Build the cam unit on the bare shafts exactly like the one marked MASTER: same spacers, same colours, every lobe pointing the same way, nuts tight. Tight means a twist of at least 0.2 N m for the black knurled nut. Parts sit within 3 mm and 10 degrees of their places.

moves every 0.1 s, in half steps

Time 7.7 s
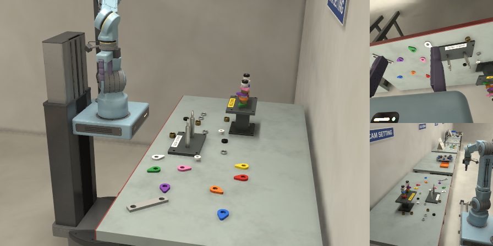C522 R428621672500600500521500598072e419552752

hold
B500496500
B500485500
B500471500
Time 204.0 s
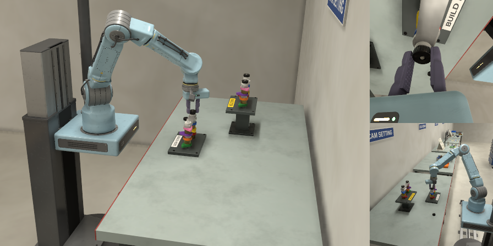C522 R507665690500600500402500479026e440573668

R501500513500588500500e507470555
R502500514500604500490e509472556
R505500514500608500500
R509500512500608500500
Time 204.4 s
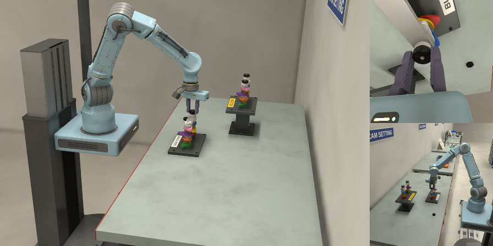C522 R508665692500600501415499552026e442568678

R512500511500610500500
R513500509500614500500
R515500506500614500500
R516500505500614500500e516494529
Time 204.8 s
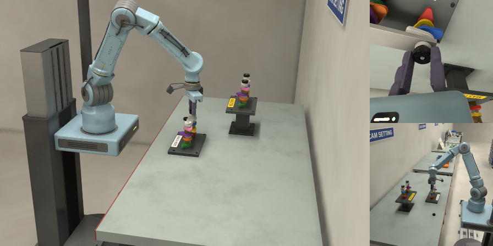C522 R510665694500600501482499598026e444565687

R517500500500616500500e514496525
R517500497498614499500e513498527
R515500493498614499500
R513500492498614499500
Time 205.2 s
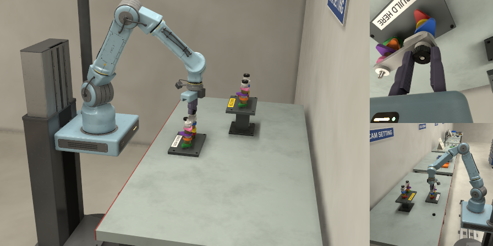C522 R512665693500600501562500579026e447564693

R511500488500616500500
R509500487500618500500
R505500486500618500500
R503502485500618500500
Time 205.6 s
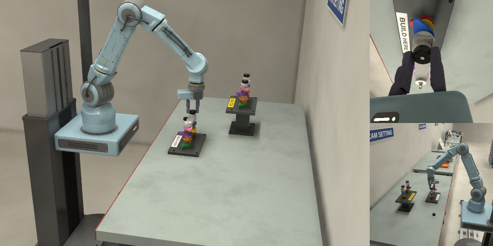C522 R514665691500600501600500502026e449564698

R499502484499620502500e506498519
R495502486499618502500e504496518
R494500488499618502500e503496522
R490500490500614500500e503496522
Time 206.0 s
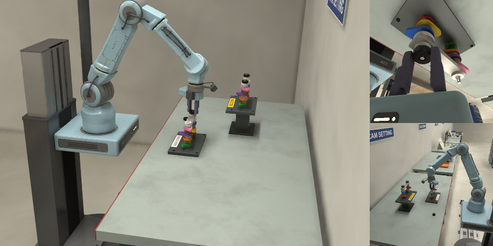C522 R513665688500600500565500424026e450563703

R490500493500610500500e501496523
R489502494500600500500
R491500498500584500500
R493500500500564500500
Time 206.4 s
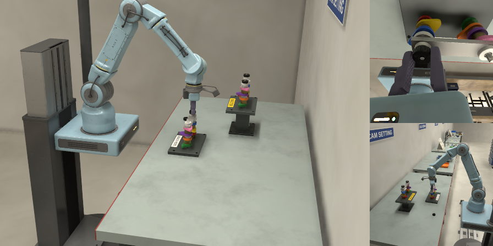C522 R511665687500600500502500400026e450562707

R494500501500542500500
R497500500500520500500
hold
hold
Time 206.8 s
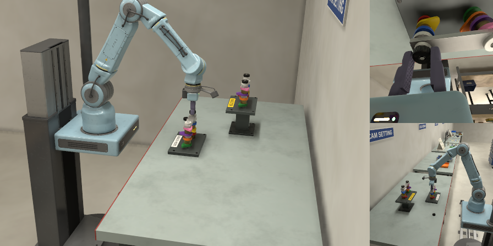C522 R510665687500600500488500401026e450562709

R499500502500500500510
R499500502500500500508
hold
hold
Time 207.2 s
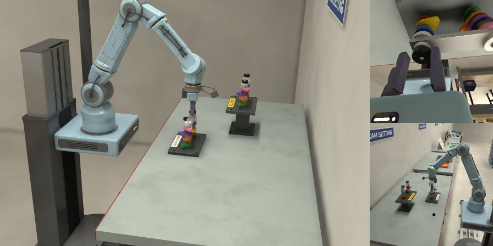C522 R510665687500600500487500401034e450562709

R502500501500494500500
R506500499500458500500
R512500497500414500500
R516500499500392500500
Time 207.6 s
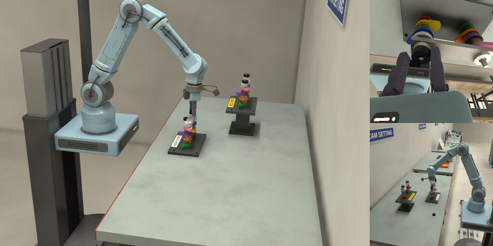C522 R512665687500600500529500404034e451562707

R515500503500386500500e501506468
R513500509500384500500
R510500510500384500500
R507500515500384500500
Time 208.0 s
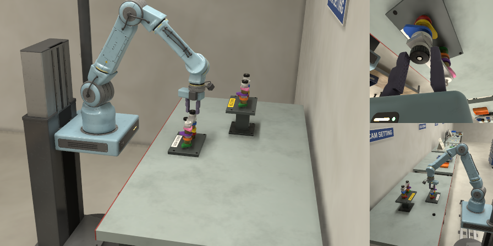C522 R514665689500600500592500461034e451563701

R504500515500388500500
R501500516500384500500e496504475
R498500516500384500500e493504472
R494500515500388500500e492502477
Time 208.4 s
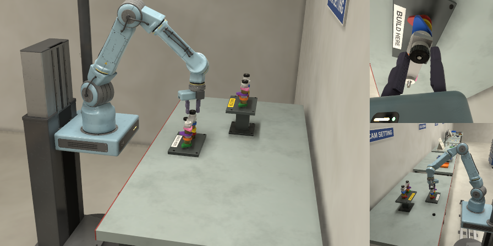C522 R514665692500600501589500545034e449564696

R491502513500388500500e490502480
R487502511500384500500e488502476
R487500508500386500500e486502475
R486498505498386499500e485502474
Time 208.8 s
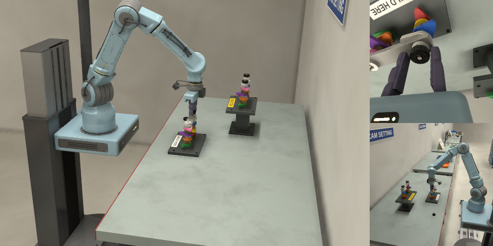C522 R512665695500600501524499597034e447565691

R484500501498388499500
R484500498500390500500
R485500497500390500500
R488500493500392500500
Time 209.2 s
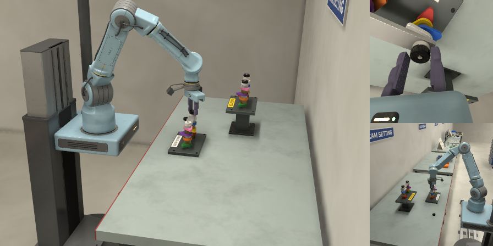C522 R509665694500600500444500583034e444565685

R488500489500392500500e485512459
R491500488500394500500e486516455
R493502485500394500500
R498500486500394500500
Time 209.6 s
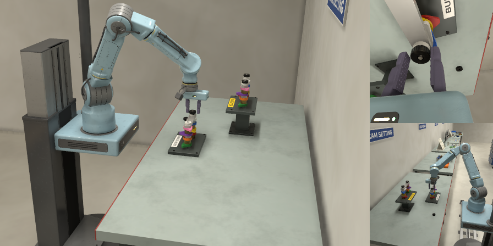C522 R507665691500600500401500517034e441568677

R501500486500394500500e493524452
R502500487500406500484e495528449
R503500492500444500500
R504500501500488500500
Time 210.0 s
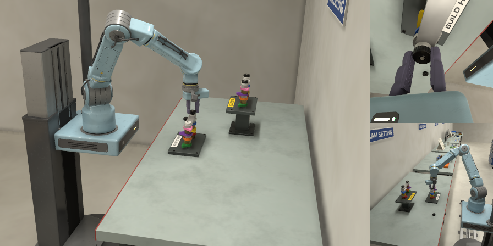C522 R508665689500600500407501464025e440573668

R501500506502528501500
R500500507502558501500
R500500510500582500500
R502500511500600500490
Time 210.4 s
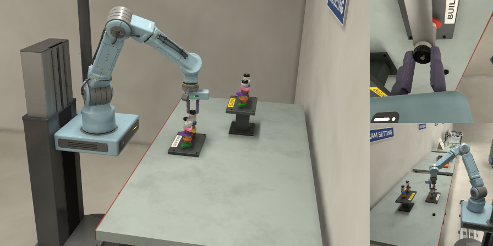C522 R508665691500600501401500512024e441571672

R503500512500606500500e509484539
R506500512499606502500e511486536
R510500510499610502500
R511500508500610500500
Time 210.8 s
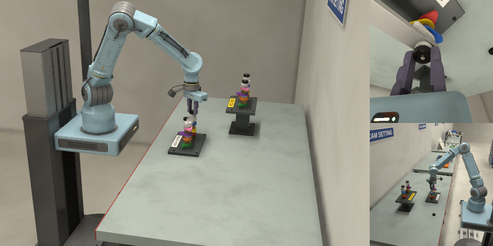C522 R509665693500600501440500580024e443567680

R512500507500612500500
R514502505500612500500
R514502501500612500500e514496528
R516502499500614500500e515498523
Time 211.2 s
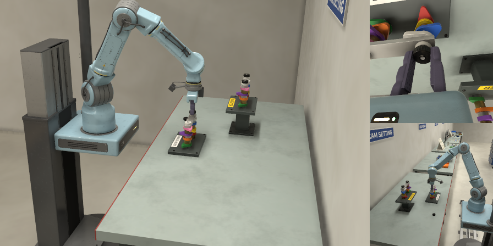C522 R511665694500600500521500598024e445565688

R515500496500612500500
R512500494500610500500
R512500491500610500500
R510502490500614500500
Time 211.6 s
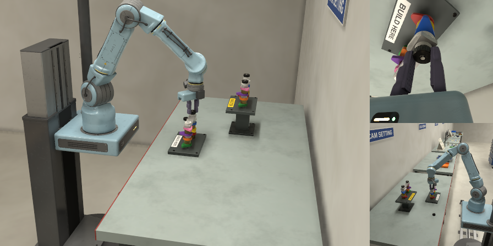C522 R513666692500600500587500549024e448564694

R507502488500616500500
R505502486500618500500e507500518
R502500487500618500500e505500516
R499500487500618500500
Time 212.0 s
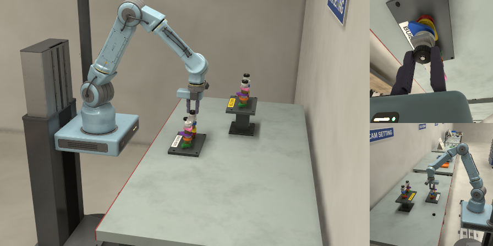C522 R513666690500600500593500464024e450564699

R497500488500618500500
R493500490500616500500
R493500492500610500500
R492500494500600500500
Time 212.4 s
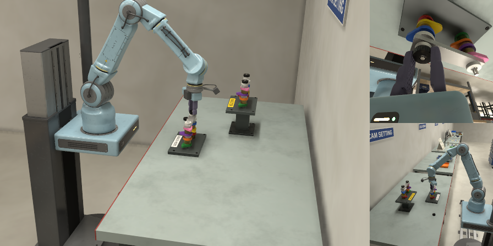C522 R512666688500600500534500406024e450563705

R492500497500590500500
R494500498500568500500
R496500499500548500500
R498500499500524500500
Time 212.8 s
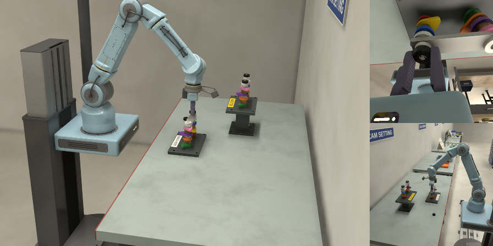C522 R510666688500600500489500401024e450562708

hold
hold
R501500498500500500510
hold
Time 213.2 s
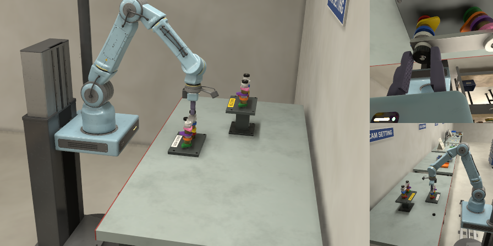C522 R510666687500600500488500401033e450562708

hold
hold
R502500501500486500500e498500489
R507500498500446500500
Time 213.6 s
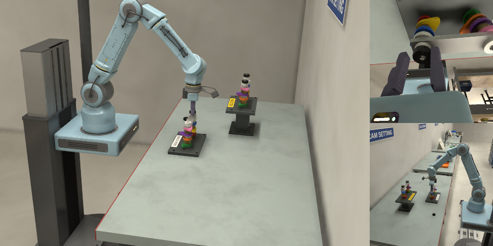C522 R511666687500600500498500400034e450562707

R512500497500406500500
R514502501500390500500
R512502507500388500500
R512500511500386500500
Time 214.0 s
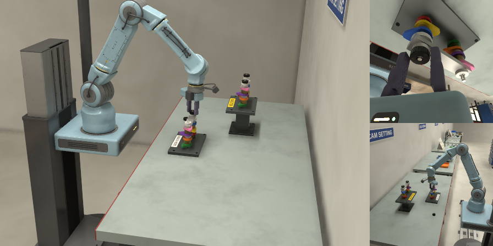C522 R514666688500600500571500430034e451563703

R511500513500384500500e499506472
R507500515500384500500e497506470
R502500514500386500500e496504475
R500500517500386500500e495504479
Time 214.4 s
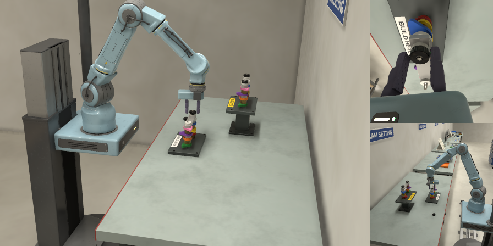C522 R515666691500600500600500510034e450564697

R497500515500384500500e494504478
R493500512500386500500e491502478
R491500513500386500500e489502477
R487500511500388500500e488502476
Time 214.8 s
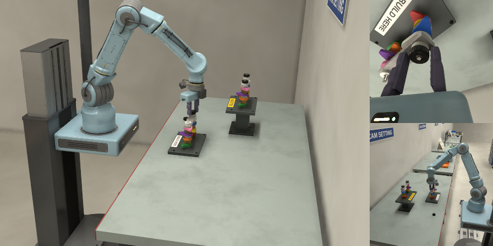C522 R513666694500600501557499582034e448565692

R485500507500388500500e486502475
R485500504500388500500e486504472
R484500501500390500500e484506471
R485500497500390500500e484506468
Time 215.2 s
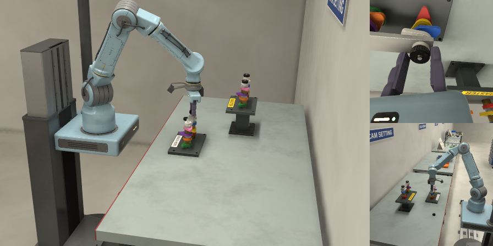C522 R510666695500600501476499597034e445566686

R486500495500390500500e485508467
R489500492500392500500e486510465
R488500489500390500500e486512462
R492500487501394498500e487514461
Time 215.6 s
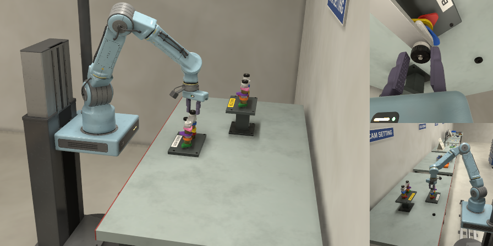C522 R507665693500600501412500548034e442568678

R495502486501394498500e488518459
R498502486500396500500e492524454
R501500486500396500500e494530448
R504500488500418500484e497524460
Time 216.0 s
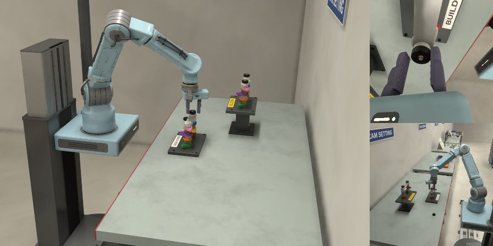C522 R507666690500600501404500474034e440573668

R504500495500458500500e501512481
R505500504500500500500
R502500507500538500500
R500500510500566500500e506478539
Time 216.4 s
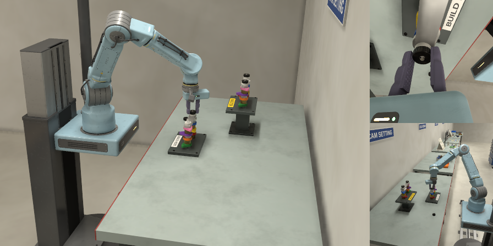C522 R507666690500600501402500481026e440574667

R503500512500590500500e507470555
R505500514500604500490
R508500513500608500500
R511500513500610500500
